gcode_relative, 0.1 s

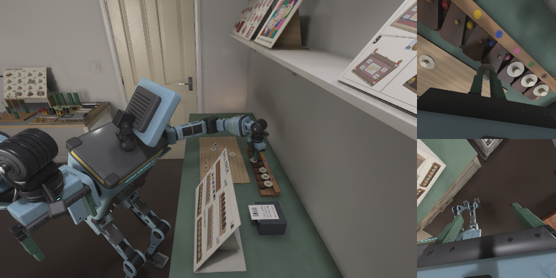R 376 -381 385, 0 0 -100, 0 -100 0, 110. L 564 507 85, -2 0 -100, 81 -59 -2, 16. Base. Camera 794 -489 793, -41 76 -51, 88 47 0

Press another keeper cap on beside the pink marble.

T2 G91 G1 X8.9 Y3.7 Z-3.2 A-0.4 B-0.2 C0.0 S0.3
